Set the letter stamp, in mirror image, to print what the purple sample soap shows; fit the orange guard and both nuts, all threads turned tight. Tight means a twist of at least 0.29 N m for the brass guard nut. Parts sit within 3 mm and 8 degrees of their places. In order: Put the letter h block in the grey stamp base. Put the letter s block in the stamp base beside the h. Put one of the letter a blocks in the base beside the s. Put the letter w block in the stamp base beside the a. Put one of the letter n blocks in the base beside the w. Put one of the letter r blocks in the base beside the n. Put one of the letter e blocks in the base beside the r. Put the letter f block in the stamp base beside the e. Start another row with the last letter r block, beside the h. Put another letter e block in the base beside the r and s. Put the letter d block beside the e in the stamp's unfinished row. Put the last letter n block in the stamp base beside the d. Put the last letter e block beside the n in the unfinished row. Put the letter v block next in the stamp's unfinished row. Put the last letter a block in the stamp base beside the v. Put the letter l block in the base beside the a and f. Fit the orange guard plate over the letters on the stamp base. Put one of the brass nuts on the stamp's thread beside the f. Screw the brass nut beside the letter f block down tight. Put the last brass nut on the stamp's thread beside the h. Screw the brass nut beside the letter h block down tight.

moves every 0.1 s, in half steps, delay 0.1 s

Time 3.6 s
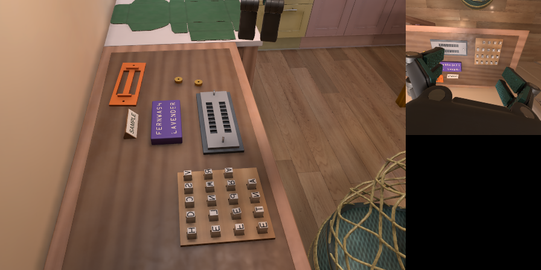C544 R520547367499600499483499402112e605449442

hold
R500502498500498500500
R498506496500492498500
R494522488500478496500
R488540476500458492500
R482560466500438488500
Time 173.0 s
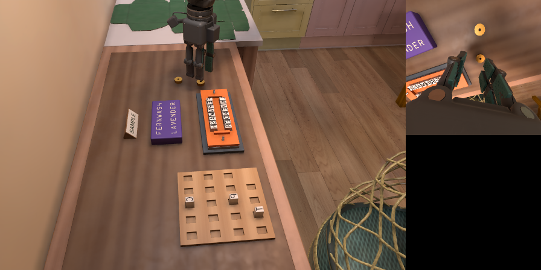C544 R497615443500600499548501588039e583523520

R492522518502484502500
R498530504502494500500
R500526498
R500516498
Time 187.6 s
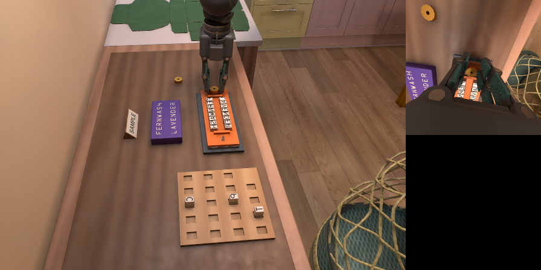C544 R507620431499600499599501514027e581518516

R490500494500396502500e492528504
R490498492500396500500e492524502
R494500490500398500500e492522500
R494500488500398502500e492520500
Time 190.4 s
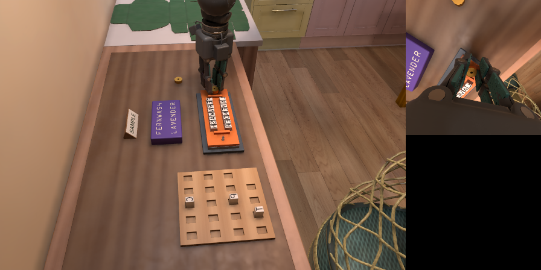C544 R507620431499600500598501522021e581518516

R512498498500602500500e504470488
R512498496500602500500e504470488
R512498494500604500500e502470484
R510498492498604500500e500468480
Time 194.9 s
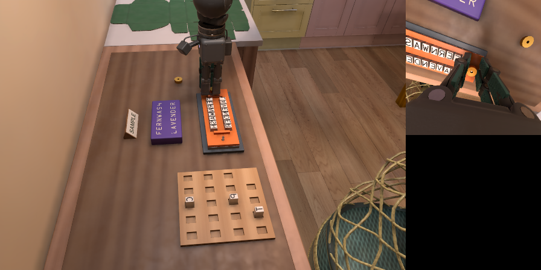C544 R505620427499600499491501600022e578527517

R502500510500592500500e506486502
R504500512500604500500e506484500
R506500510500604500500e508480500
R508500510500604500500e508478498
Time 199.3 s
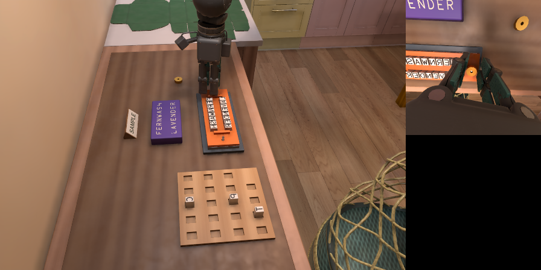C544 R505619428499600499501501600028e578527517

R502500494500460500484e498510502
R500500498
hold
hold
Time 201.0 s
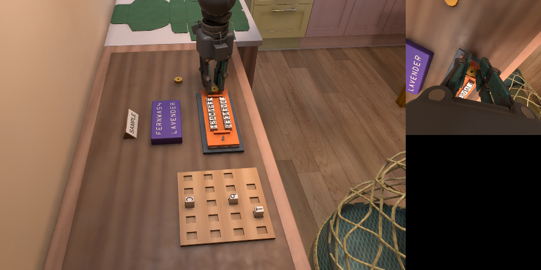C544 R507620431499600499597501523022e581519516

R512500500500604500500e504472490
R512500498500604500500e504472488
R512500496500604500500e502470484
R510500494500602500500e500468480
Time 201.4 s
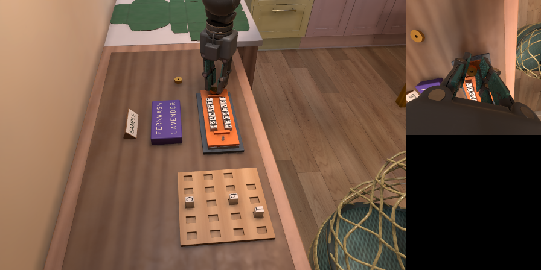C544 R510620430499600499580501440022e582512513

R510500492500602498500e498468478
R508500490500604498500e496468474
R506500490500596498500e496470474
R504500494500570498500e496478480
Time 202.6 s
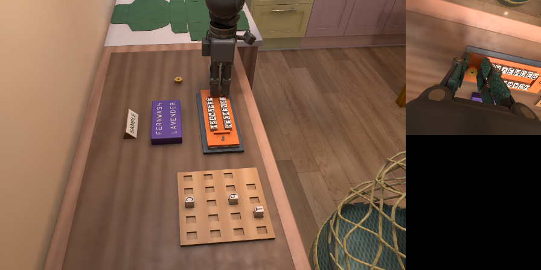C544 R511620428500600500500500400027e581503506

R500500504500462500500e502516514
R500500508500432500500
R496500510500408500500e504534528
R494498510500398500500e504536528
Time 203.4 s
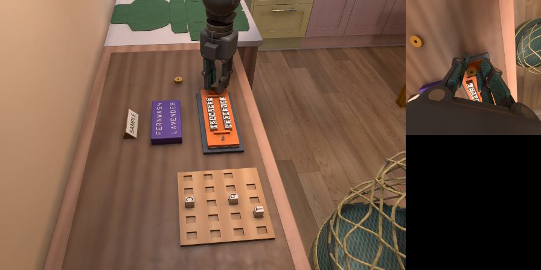C544 R509619431500600500591500459027e582513514

R490500500500396502500e496528510
R488498498500396500500e496526508
R488500496500398500500e494526506
R488500494500398500500e492524504
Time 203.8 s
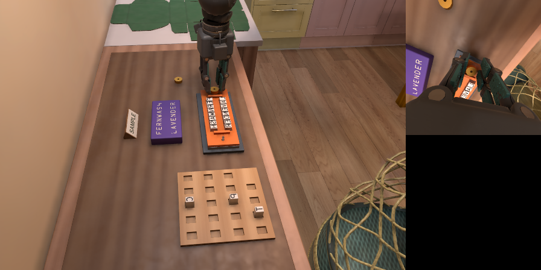C544 R507619431499600499591501542027e581520517

R492500492500396500500e492522502
R494500490500396500500e492520500
R494500488500398502500e494520502
R496500488500398502500e494520502
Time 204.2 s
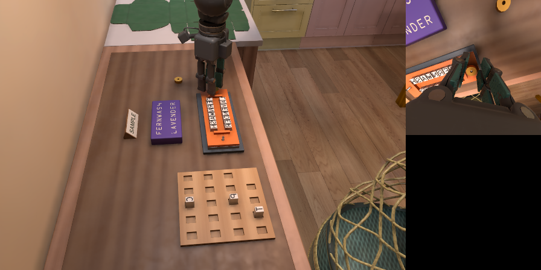C544 R505620429499600499536501593027e579525517

R498498490500408500500e494518500
R500500492500432500500e496512500
R500500494500460500473e498506500
hold
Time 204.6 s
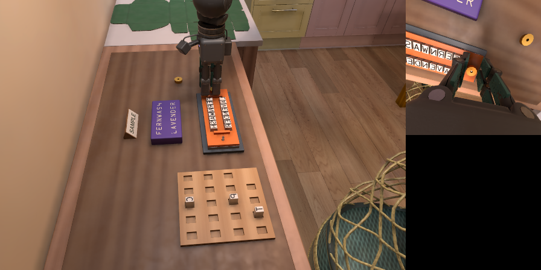C544 R505620427500600499487501599027e578528517

hold
hold
hold
hold
R500500502500514500500
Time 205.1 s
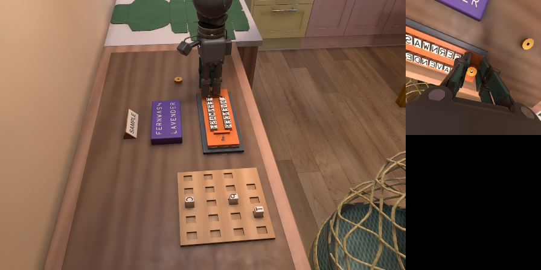C544 R505619427500600499484501599022e578528517

R500500504500532500500
R500500508500562500500e504488500
R502500510500590500500e506488502
R504500512500602500500e508484502
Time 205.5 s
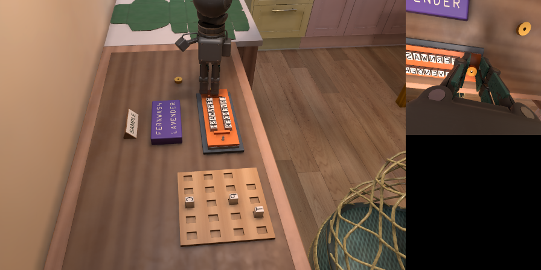C544 R505619428499600499518501598022e578526517

R506500510500604500500e508480500
R508500510500606500500e508480500
R510500508500606500500e508478498
R512500506500604500500e508476496
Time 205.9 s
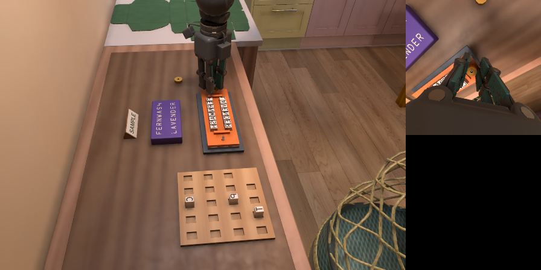C544 R506619430499600499587501549022e580521517

R512500504500600500500e506476494
R512500502500600500500e506476494
R512500500500600500500e504474490
R512500498500600500500e502472488
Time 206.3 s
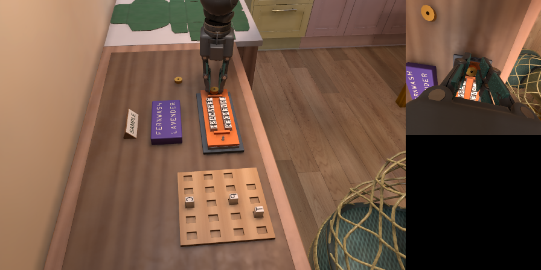C544 R509620431499600499597501476022e582516515

R512500496500600500500e500470484
R510500494500602498500e500470482
R508500492500604498500e498470478
R508500490500602498500e496470476
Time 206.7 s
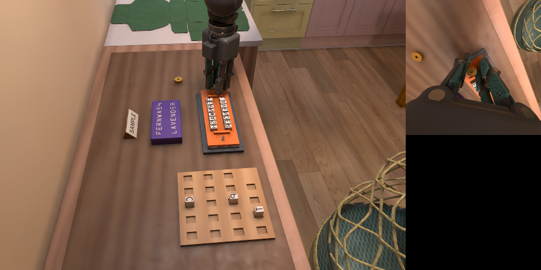C544 R511620430499600500562500422022e582511513

R506500490500594498500e496472476
R504500492500578498500e496476478
R502500496500548498500
R502500498500520498500
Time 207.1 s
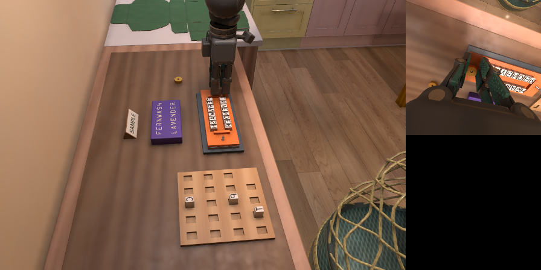C544 R511620428499600500502500400022e581504507

hold
R502500502500500500510
R502500502500500500505
hold
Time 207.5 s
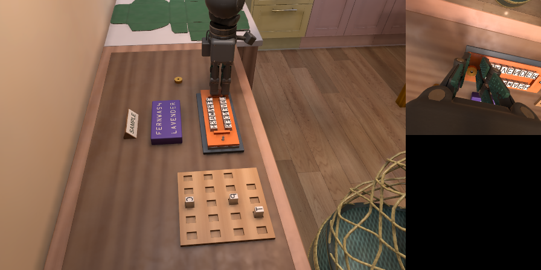C544 R512620428499600500499500400031e581504507

hold
R500498498500496500500
R500498500500486500500
R500500502500468500500
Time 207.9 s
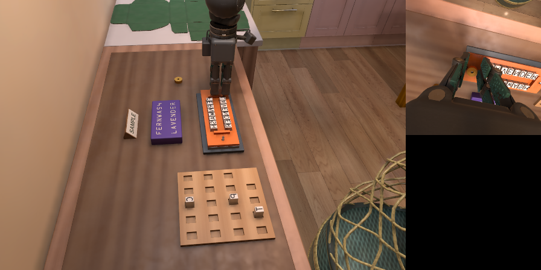C544 R512619428499600500503500400027e581504507

R498500506500440500500e502524520
R496500510500414500500
R496500512500402500500e504534526
R494500508500398500500e502536524
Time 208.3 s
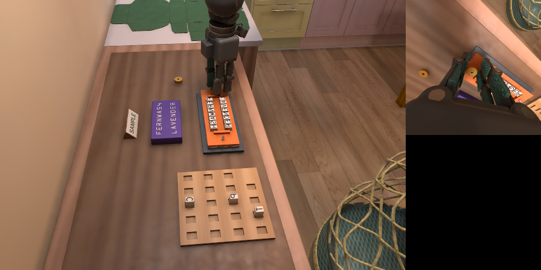C544 R511620430499600500557500418027e582509512

R490500506500398500500e500534520
R490500504500398500500e498530516
R490500504500396500500e498528514
R490500502500396500500e496530512
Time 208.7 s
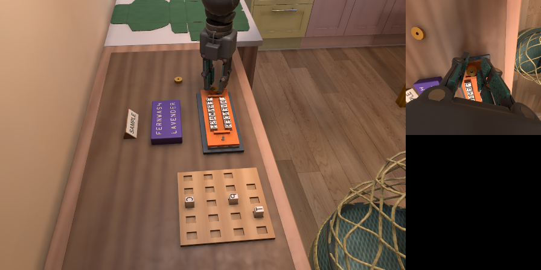C544 R509619431499600499596500471027e582515515

R488500498500398500500e494526508
R488500496500398502500e494524504
R490500496500400502500e494522504
R492498494500408500500e494520502
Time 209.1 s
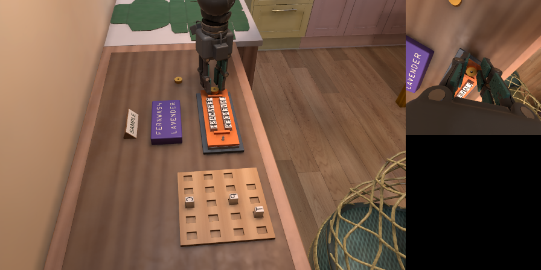C544 R507620431499600499589501545027e581520517

R494500494500432500500e494514500
R496500494500460500473
R498498498500482502500
hold
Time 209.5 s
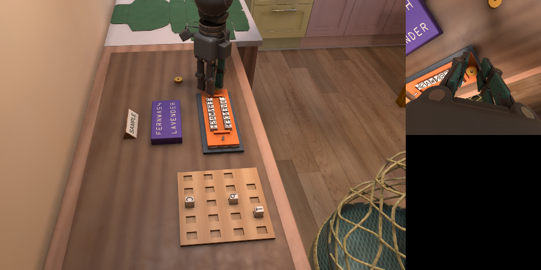C544 R505619430499600499562501579027e580523517

hold
hold
hold
hold
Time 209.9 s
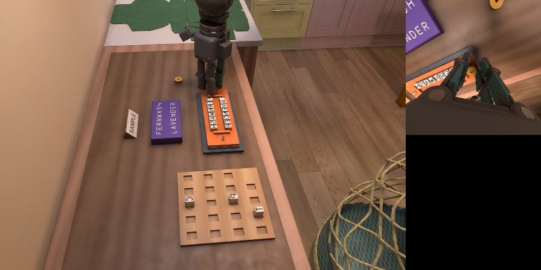C544 R505619430498600499561502579022e580523517

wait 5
R500502500
hold
hold
R500502500502506498500
R500502500502514498500
R502502502500528498500e500500500
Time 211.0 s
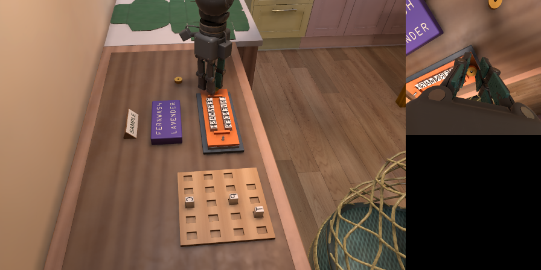C544 R505619430499600499565502576022e580523517

R504502502500540498500
R504502502500544500500
R504502502502546500500e502490498
R506502502502548500500
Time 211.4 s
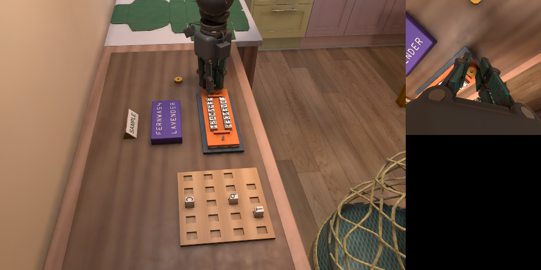C544 R506619430499600499583501556022e580522517

R506502502500548500500
R506502502500548500500e504492500
R506502500500546500500
R506502500500546500500
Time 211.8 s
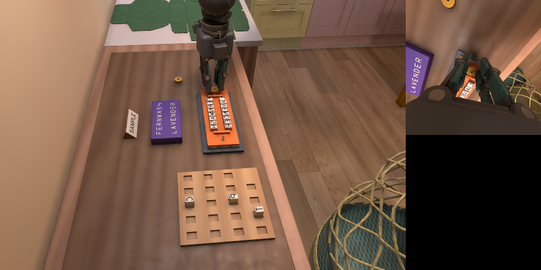C544 R507619431499600499598501520021e581519517

R506502500500546500500e502488496
R506502500502548500500
R506502498502548500500e500490496
R506502498500546500500
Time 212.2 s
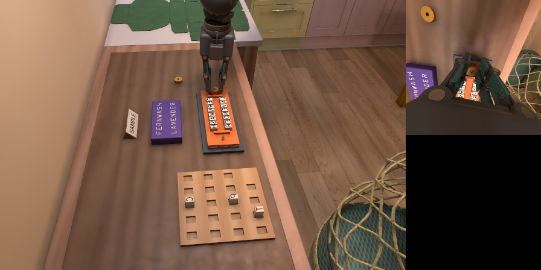C544 R508619431499600499599501489021e581517516

R506502498500546500500
R504502498500546500500
R504502496502546500500e498490492
R504502496502548500500
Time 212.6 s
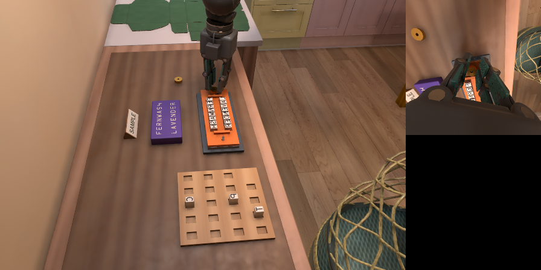C544 R510619431499600500588501453021e582514514

R504502496500546500500
R504502496500542500500
R502502498500534500500
R502502498500520500500e498498496
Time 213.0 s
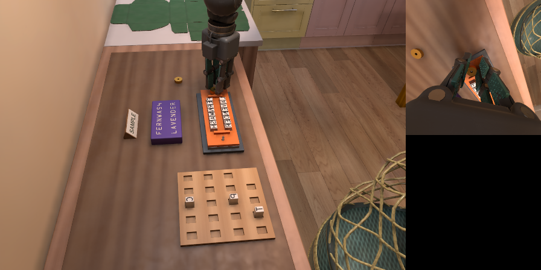C544 R511619430499600500571500430021e582511513

R500502498500508500500
hold
R500502500500500500510
R500502500500500500506
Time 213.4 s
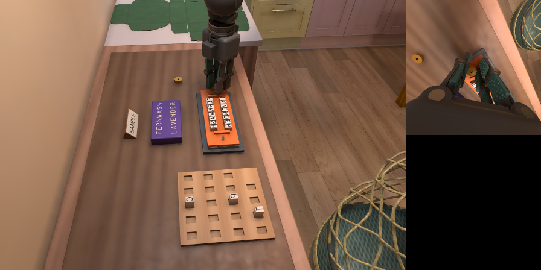C544 R511619430499600500567500426021e582511513

hold
hold
R500500498500498500500
R498498500500486500500
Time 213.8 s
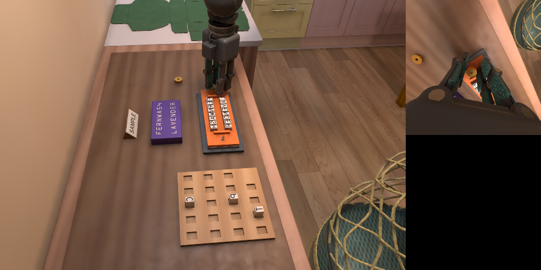C544 R511620430499600500567500426028e582511513

R496500502500468500500
R494500504500438500500e500522512
R492500504500412500500
R488498504500398500500e498530514
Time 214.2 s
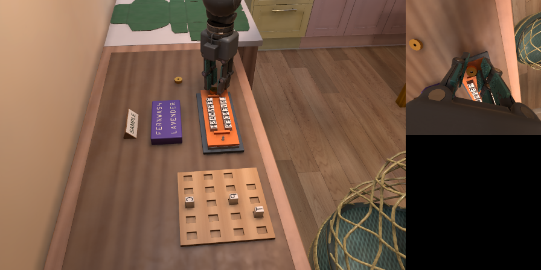C544 R509620431499600499592500461028e582514515

R488498502500396500500e496532514
R488500498500396500500e494530510
R488500496500396502500e494524506
R490500494500396502500e494522504
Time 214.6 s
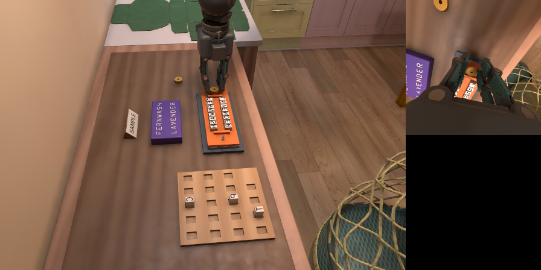C544 R507620431499600499593501536028e580521517

R492500492500396500500e492524502
R492500494500408500500e494520502
R494500494500436500500e496512500
R498500496500464500472
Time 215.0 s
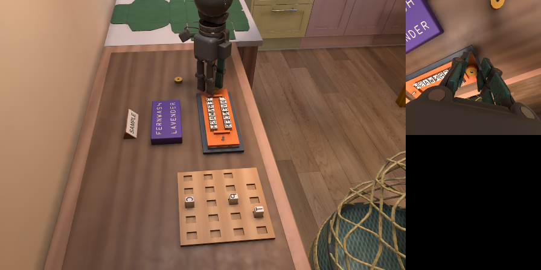C544 R505620429500600499552501585028e579525517

hold
hold
hold
hold
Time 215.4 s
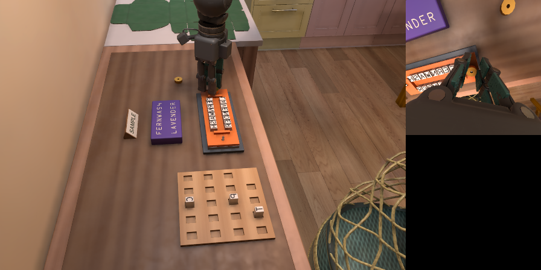C544 R505620429500600499547501588022e579525517

hold
R500498500500506502500
R500498500500514502500
R502498502500528500500
R502498504500538500500e502498502
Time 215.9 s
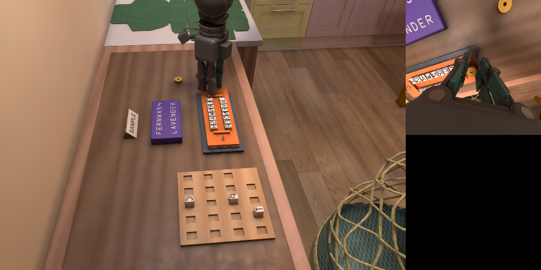C544 R505620430499600499557501582022e579524517

R504498504500544500500
R504498504500546500500
R504498504500548500500
R504500502500548500500e504492500
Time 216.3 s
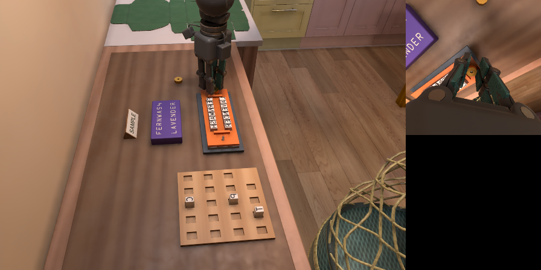C544 R506620430499600499578501563022e580522517

R504500502500546500500
R504500502500546500500
R506500502500546500500e504490500
R506500502500546500500
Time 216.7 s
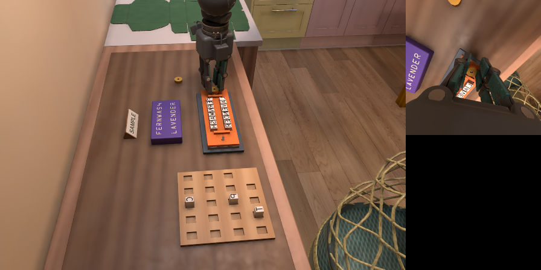C544 R507620431499600499596501528022e581520517

R506500500500546500500
R506500500500546500500e502490498
R506500500500546500500
R506500500500546500500
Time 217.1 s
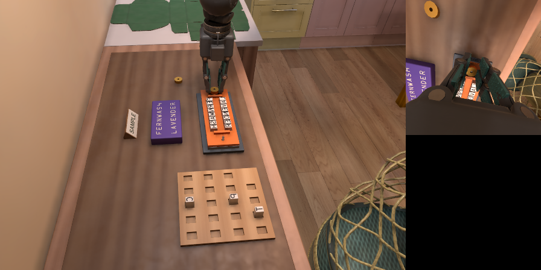C544 R508620431499600499600501493022e581517516

R506500498500546500500e502490496
R506500498500546500500
R506500498500546500500
R504500498500546500500e500490494
